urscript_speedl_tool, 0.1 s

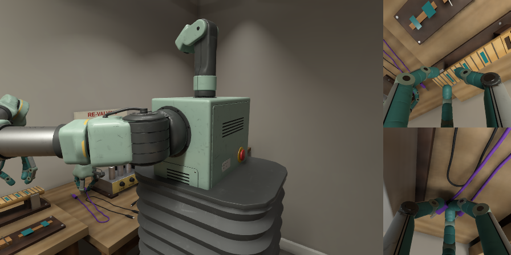R -491 453 880, -17 97 17, -72 0 -69, 6, tips 0 -14 145, 7 7 143, -3 8 143. L -574 296 649, -4 100 4, -64 0 -77, 32, tips 0 24 147, 21 -12 146, -20 -12 147. Base. Camera 482, 0 17 98, 100 -1 0

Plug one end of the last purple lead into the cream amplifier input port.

speedl(in_tool([-0.031, -0.025, -0.127, 0.00, 0.00, 0.00]), a=5) # right
rq_move(223) # right
set_thumb([0.000, 0.000, 0.000]) # right
set_index([0.000, 0.000, 0.000]) # right
set_middle([0.000, 0.000, 0.000]) # right
speedl(in_tool([-0.003, -0.008, -0.004, 0.00, 0.00, 0.00]), a=5) # left
rq_move(198) # left
set_thumb([0.000, 0.000, 0.000]) # left
set_index([0.000, 0.000, 0.000]) # left
set_middle([0.000, 0.000, 0.000]) # left
set_base([0.000, 0.000, 0.00])
